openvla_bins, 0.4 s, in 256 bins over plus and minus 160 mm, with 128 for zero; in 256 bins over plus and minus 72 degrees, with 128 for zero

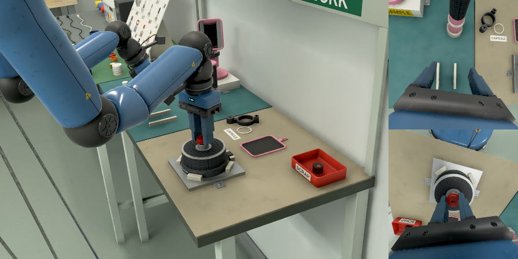R 20 17 1103, 8 88 46, -72 -27 64, 27. L -93 -114 1372, 54 68 49, 24 43 -87, 76. Base. Camera 616, -8 -88 -46

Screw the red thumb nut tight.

128 128 128 135 203 167 0 128 128 128 128 128 128 206 128 128 128
